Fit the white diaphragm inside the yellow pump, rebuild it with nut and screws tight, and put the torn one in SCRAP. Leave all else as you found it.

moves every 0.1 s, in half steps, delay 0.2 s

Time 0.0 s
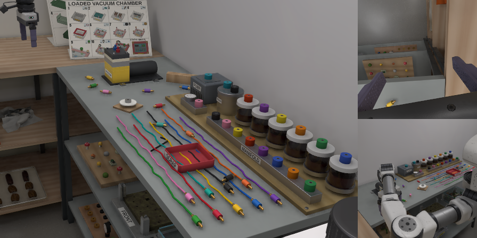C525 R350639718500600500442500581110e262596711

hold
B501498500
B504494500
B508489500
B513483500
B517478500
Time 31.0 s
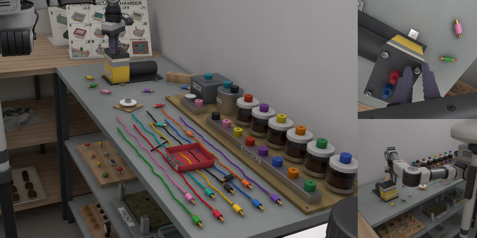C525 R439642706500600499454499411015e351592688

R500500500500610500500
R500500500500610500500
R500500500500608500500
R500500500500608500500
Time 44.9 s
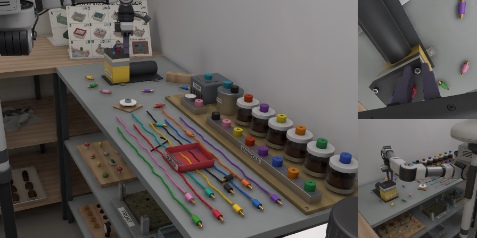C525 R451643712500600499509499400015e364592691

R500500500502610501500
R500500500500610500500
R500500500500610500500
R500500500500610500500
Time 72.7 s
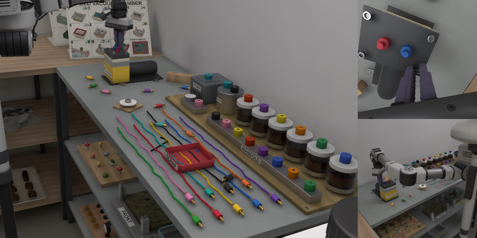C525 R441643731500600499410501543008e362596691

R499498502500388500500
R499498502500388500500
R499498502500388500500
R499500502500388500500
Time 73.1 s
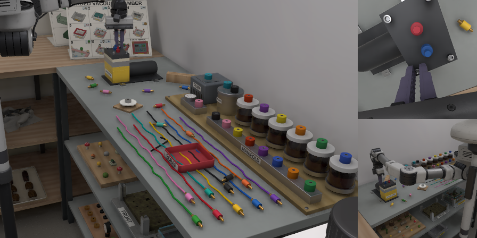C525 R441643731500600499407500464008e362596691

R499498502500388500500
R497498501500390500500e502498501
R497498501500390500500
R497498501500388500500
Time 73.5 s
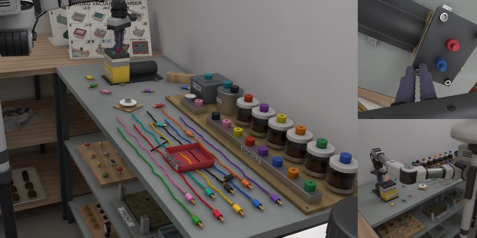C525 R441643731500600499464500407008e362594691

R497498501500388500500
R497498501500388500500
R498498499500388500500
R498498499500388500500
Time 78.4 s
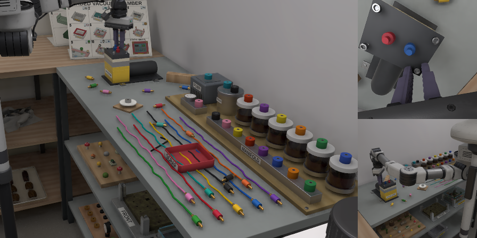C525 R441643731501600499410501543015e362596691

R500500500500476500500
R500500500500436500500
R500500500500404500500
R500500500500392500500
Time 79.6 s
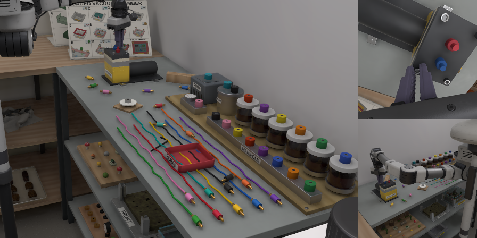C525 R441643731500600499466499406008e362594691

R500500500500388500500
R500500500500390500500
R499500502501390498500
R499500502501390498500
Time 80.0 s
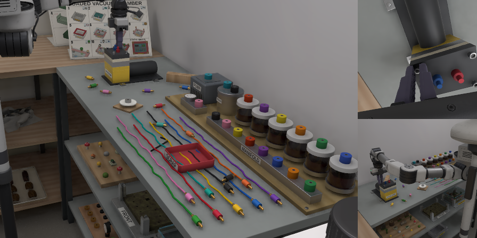C525 R441643731500600499547499412008e362593691

R499500502500388500500
R500500500500388500500
R500500500500390500500
R499500502500390500500e498496499
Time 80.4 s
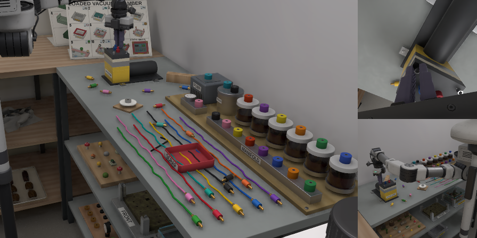C525 R441643731500600499597500475008e362592691

R499500502500388500500
R499500502500388500500
R499500502500390500500
R499500502500390500500
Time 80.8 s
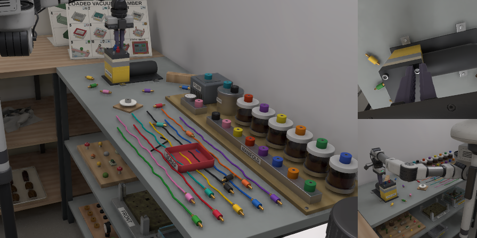C525 R441643731500600499584501555008e362590690

R499500502500394500510
R499500502500414500507
R499500502500442500500
R499500502500470500500e496506500
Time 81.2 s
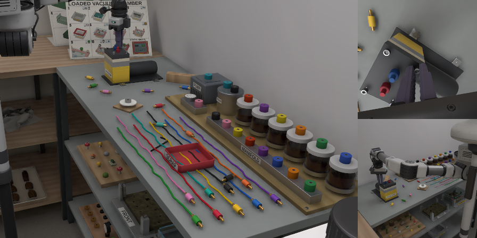C525 R441643731500600499520501598008e362588690

hold
hold
hold
hold
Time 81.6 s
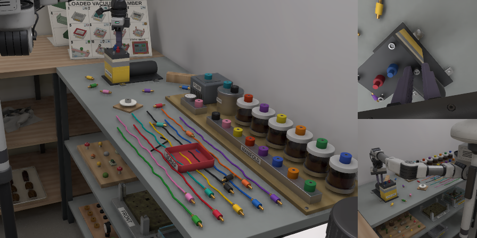C525 R441643731500600499500501600015e362588690

hold
R500500500500528500500
R500500500500558500500
R500500500500582500500
R500500500500598500500
R500502500500606500500
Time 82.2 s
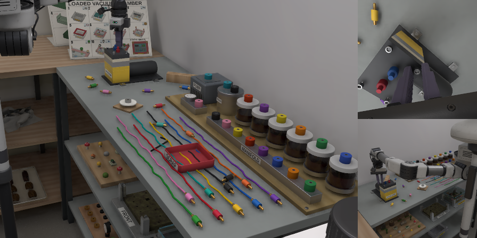C525 R441643731500600499522501598015e362588690

R500502500500608500500
R500500500500610500500
R500498500500610500500
R500500500500608500500
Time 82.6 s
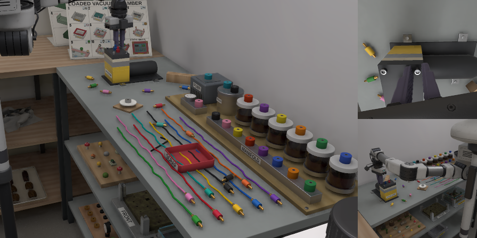C525 R441643731500600499583501555015e362590690

R500500500500608500500
R501500498501608498500
R501500498501608498500e499512502
R500502500500610500500
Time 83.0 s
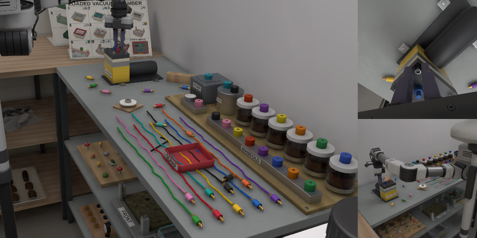C525 R441643731500600499597500477015e362591691

R500500500500610500500
R500500500500608500500
R499500502500608500500
R499500502500608500500
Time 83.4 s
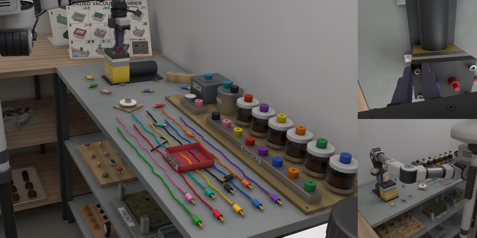C525 R441643731500600499550499413015e362593691

R500500500500608500500
R501500498500610500500
R501500498500610500500
R500500500500608500500
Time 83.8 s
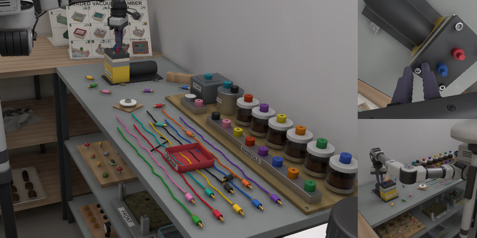C525 R441643731500600499471499404015e362594691

R500500500500608500500e502510501
R500500500500608500500
R500500500500608500500
R500500500500608500500
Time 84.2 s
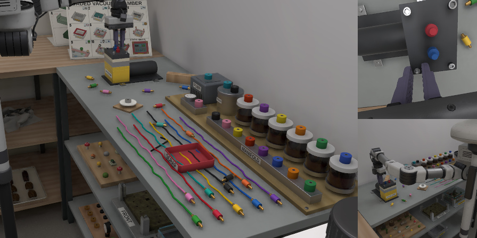C525 R441643731500600499410500456015e362595691

R500500500500604500484
R500500500500578500500
R500500500500544500500
R500500500500508500500
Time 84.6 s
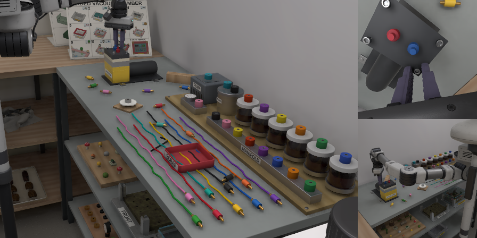C525 R441643731500600499406501533015e362596691

R500500500502476501500
R500500500502436501500
R500500500500404500500
R499500502500392500500
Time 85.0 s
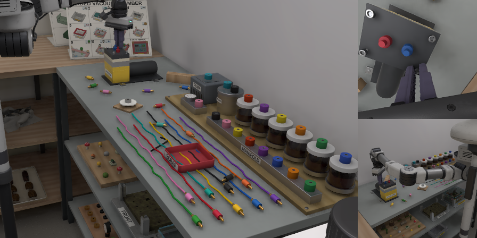C525 R441643731500600499410500543008e362596691

R499500502500390500500e502500501
R499500502500390500500
R500500500500390500500
R500500500500390500500
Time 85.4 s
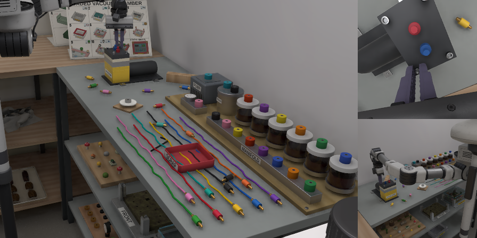C525 R441643731500600499405500469008e362595691

R500500500500390500500
R499500502500390500500
R499500502500390500500
R499500502500390500500
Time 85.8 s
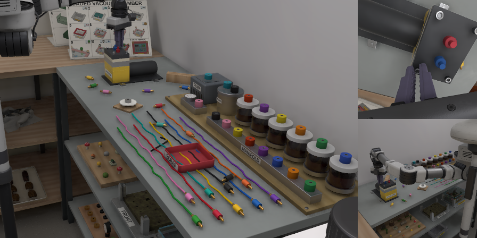C525 R441643731500600499458499409008e362594691

R500500500500390500500e498498499
R500500500500390500500
R499500502500390500500
R499500502500390500500
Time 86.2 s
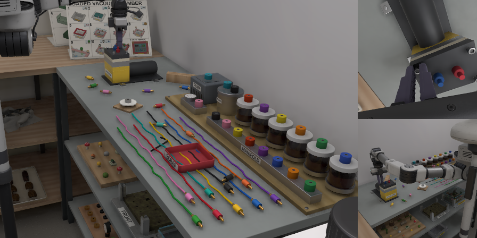C525 R441643731500600499538499408008e362593691

R499500502500390500500
R500500500500390500500
R500500500500390500500e500496500
R499500502500390500500
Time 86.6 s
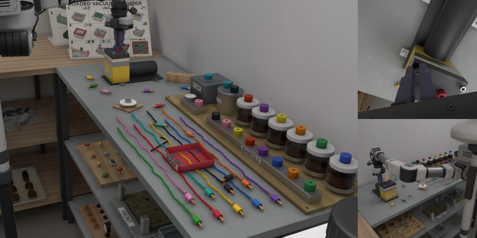C525 R441643731500600499594500466008e362592691

R499500502500390500500
R499500502500388500500
R499500502500388500500
R499500502500390500500
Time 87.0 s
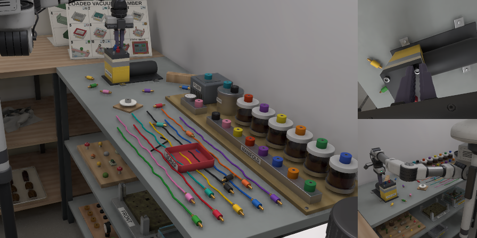C525 R441643731500600499589500546008e362590690

R499500502500394500510e496496498
R499500502500416500507
R499500502500442500500
R499500502500470500500
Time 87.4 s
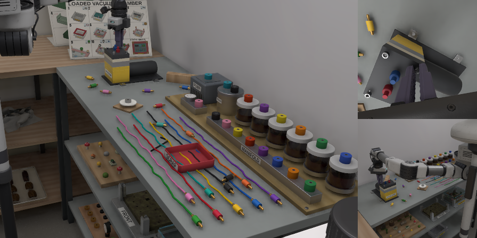C525 R441642731500600499527501596008e362588690

hold
hold
hold
hold
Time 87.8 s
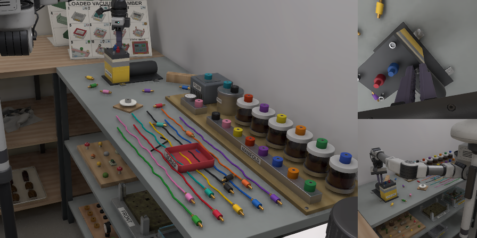C525 R441642731500600499500501600009e362588690

hold
R501500498500528500500
R501500498500558500500
R500500500500582500500
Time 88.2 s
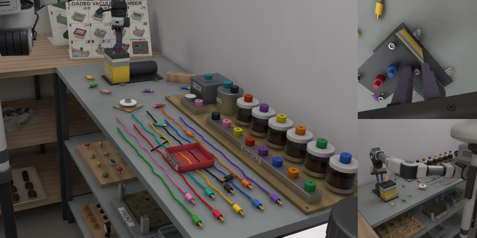C525 R441643731500600499503501600015e362588690

R500500500500598500500
R500500500500606500500
R500500500500608500500
R500500500500608500500
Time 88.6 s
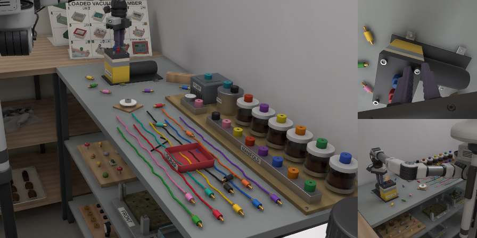C525 R441642731500600499563501578015e362589690

R500500500500608500500
R500500500500608500500
R500500500500608500500e497516501
R500500500501608498500
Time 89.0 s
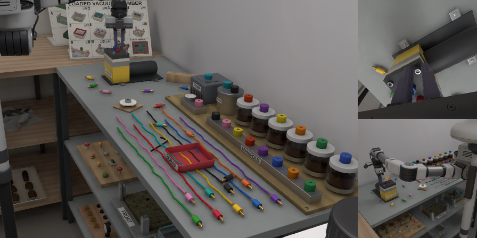C525 R441642731500600499600500508015e362590691

R500502500500608500500
R500500500500606500500
R500500500500608500500
R500500500500608500500
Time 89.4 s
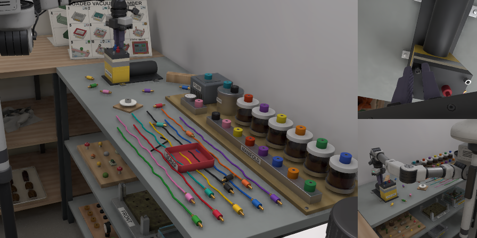C525 R441642731500600499575499433015e362593691

R500500500500608500500
R500500500500608500500
R500500500500608500500
R500500500500608500500
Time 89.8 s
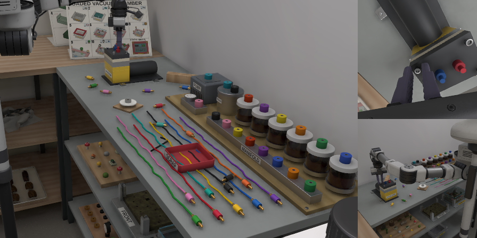C525 R441642731500600499503499400015e362594691

R500500500500608500500
R500500500500608500500e502510501
R500500500500608500500
R500500500500608500500
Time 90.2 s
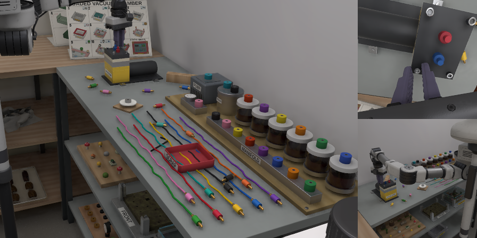C525 R441642731500600499430500429015e362594691

R500500500500608500500
R500500500500606500500
R500500500500602500484
R500500500500576500500
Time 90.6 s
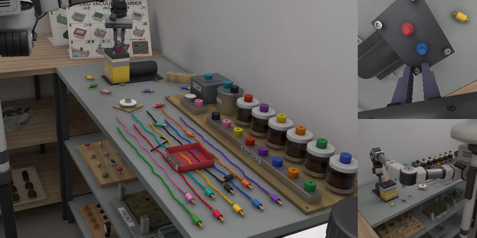C525 R441642731500600499400500502015e362596691

R500500500500542500500
R500500500500508500500
R500500500500476500500
R500500500500438500500
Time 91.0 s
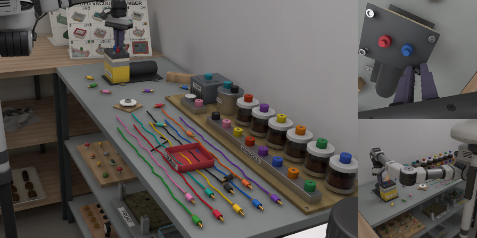C525 R441642731500600499412501547009e362596691

R500500500500406500500
R500500500500394500500e502500501
R500500500500392500500
R500500500500390500500
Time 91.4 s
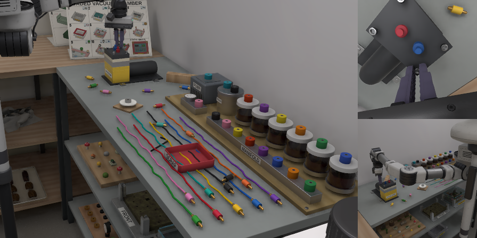C525 R441642731501600499400501496008e362596691

R500500500500390500500
R499500502500390500500
R499500502500390500500
R500500500500390500500
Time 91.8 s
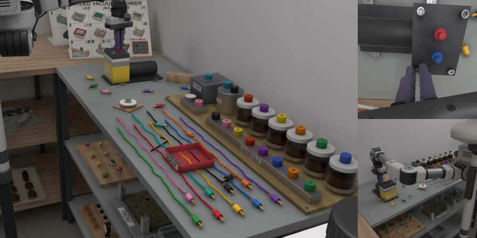C525 R441642731500600500435500424008e362595691

R500500500500392500500e502498501
R500500500500392500500
R500500500500390500500
R499500502500390500500
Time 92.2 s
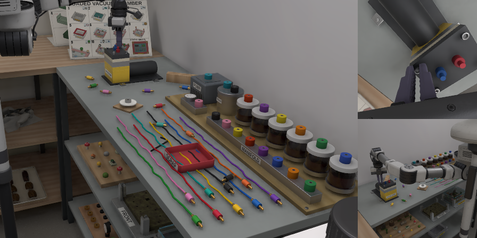C525 R441642731500600500510500401008e362594691

R499500502500390500500
R499500502500390500500
R500500500500392500500
R500500500500392500500
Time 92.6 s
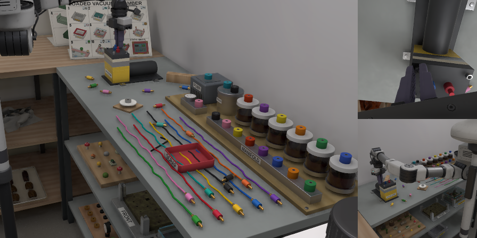C525 R441642731500600499580500440008e362592691

R499500502501390498500
R499500502501390498500e500498500
R499500502500390500500
R499500502500390500500
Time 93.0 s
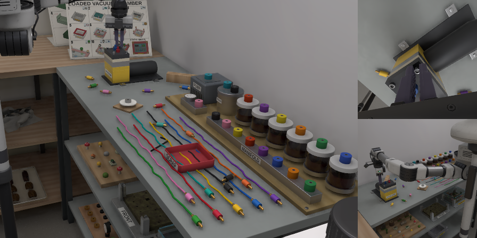C525 R441642731500600499598500518008e362590691

R499500502500390500500
R499500502500392500500
R499500502500396500510
R499500502500416500507
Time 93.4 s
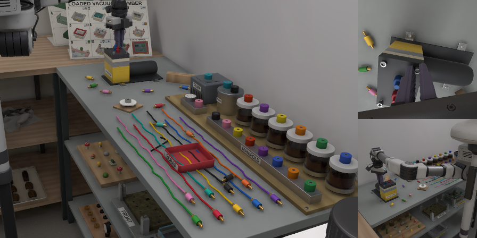C525 R441642731500600499554501584008e362589690

R499500502500442500500
R499500502500470500500
hold
hold
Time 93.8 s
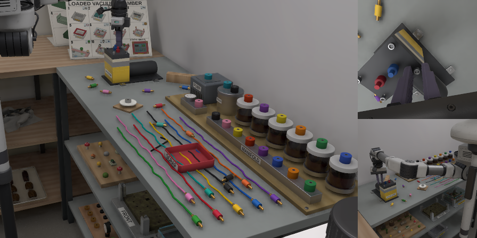C525 R441642731500600499502501600015e362587690

hold
hold
R500500500500542500500e495514502
R500500500500584500500
R500500500500604500500
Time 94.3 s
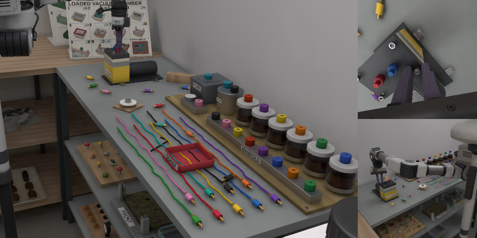C525 R441642731500600499504501600015e362587690

R501502498500610500500
R501500498500610500500
R500500500500610500500
R500500500500612500500
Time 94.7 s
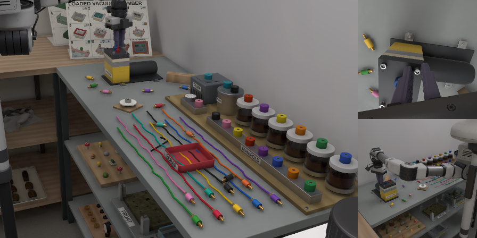C525 R441642731500600499573501568015e362590690

R500500500500612500500
R500500500501612498500
R500500500501612498500
R500500500500610500500e502512501
